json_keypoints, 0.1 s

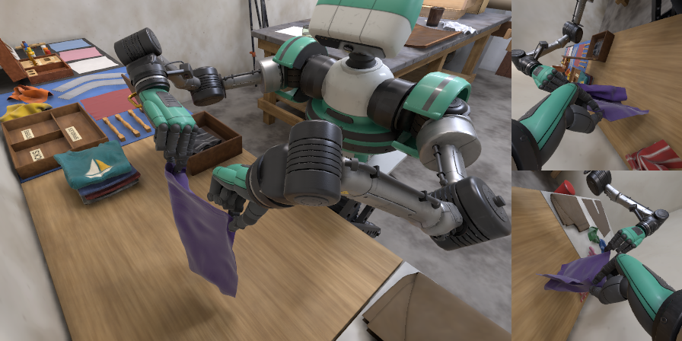R 583 -36 309, 35 16 -92, -22 97 9, 0, tips 15 38 124, 16 53 125, 6 45 62, -11 43 55, -23 42 51. L 581 140 295, 35 -18 -92, 44 90 0, 0, tips 16 -45 121, 17 -54 124, 7 -45 63, -10 -43 56, -22 -42 51. Base. Camera 749 384 641, -51 -59 -63, -75 66 0
{"right": {"points": [540.6, -55.3, 419.1, 585.2, -45.5, 307.7, 580.8, -26.0, 309.4], "thumb": [15.0, 38.2, 124.2], "index": [16.4, 53.1, 125.0], "middle": [6.4, 45.1, 62.3], "ring": [-10.6, 43.3, 55.2], "little": [-22.6, 41.9, 50.7]}, "left": {"points": [539.2, 160.8, 405.3, 585.9, 148.6, 294.9, 577.1, 130.6, 295.0], "thumb": [16.0, -45.3, 121.1], "index": [16.7, -53.8, 123.6], "middle": [6.7, -45.0, 62.8], "ring": [-10.4, -42.6, 55.8], "little": [-22.0, -42.2, 50.9]}, "base": [0.0, 0.0, 0.000]}

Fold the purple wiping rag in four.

{"right": {"points": [540.6, -55.8, 414.8, 585.1, -46.2, 303.4, 580.3, -26.8, 304.9], "thumb": [17.9, 59.0, 115.7], "index": [20.6, 33.1, 115.7], "middle": [6.4, 45.1, 62.4], "ring": [-9.9, 43.4, 55.6], "little": [-22.1, 41.9, 51.0]}, "left": {"points": [540.4, 160.7, 411.8, 585.0, 151.1, 300.4, 576.5, 133.0, 300.3], "thumb": [20.9, -79.1, 99.3], "index": [24.7, -16.8, 98.6], "middle": [6.6, -44.6, 63.2], "ring": [-10.6, -42.8, 55.4], "little": [-21.4, -41.3, 51.6]}, "base": [-0.1, -0.1, 0.000]}
